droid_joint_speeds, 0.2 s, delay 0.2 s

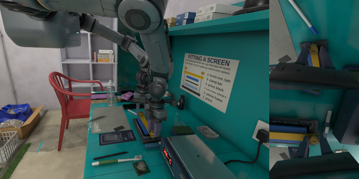R joints 86 24 -126 91 -52 -4 -49, 460 -158 805, 0 0 -100, 43 -90 0, 33. L joints 68 13 -99 83 -73 -20 61, 425 28 805, 0 0 -100, 99 -13 0, 33. Torso joints 464. Base. Camera 319 -706 1185, 8 95 -31, 100 -7 4

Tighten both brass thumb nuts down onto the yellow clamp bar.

[0.00, -0.01, -0.02, -0.01, 0.02, 0.00, -2.24, 0.65, -0.02, 0.00, 0.03, -0.05, -0.02, 0.03, 2.19, 0.64, 0.004, 0.000, 0.000, 0.00]
